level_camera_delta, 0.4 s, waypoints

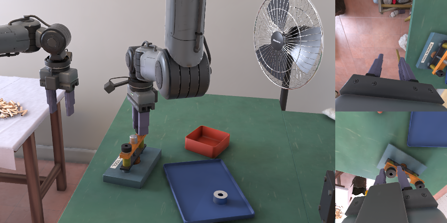R -63 596 1166, 0 100 0, 40 0 -91, 34. L -289 549 1178, 0 100 0, 96 0 -29, 44. Base. Camera 702, 1 42 91, 100 -3 0

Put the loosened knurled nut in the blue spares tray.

R500500501501579500500 L500500500500500500500
